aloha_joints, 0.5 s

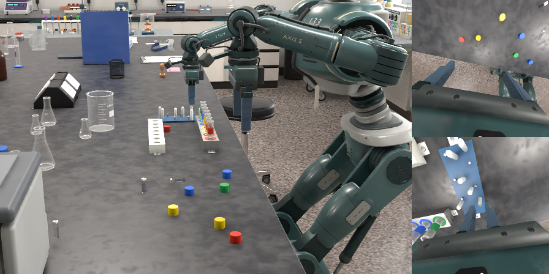R joints 89 76 -105 91 -90 74 -166, 425 -474 68, -1 0 -100, 0 -100 0, 22. L joints 106 83 -90 101 95 -105 18, 387 458 253, 0 -1 -100, -1 -100 1, 110. Torso joints 297. Base. Camera 600 1770 613, -10 -95 -29, -99 10 0
[1.851, 1.445, -1.575, 1.763, 1.665, -1.829, 0.323, 1.00, 1.560, 1.331, -1.840, 1.580, -1.576, 1.300, -2.893, 0.20, 0.297, 0.000, 0.000, 0.000]

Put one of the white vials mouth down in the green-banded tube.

[1.851, 1.444, -1.576, 1.763, 1.665, -1.829, 0.323, 1.00, 1.514, 1.312, -1.852, 1.557, -1.581, 1.242, -2.893, 0.20, 0.297, 0.000, 0.000, 0.000]
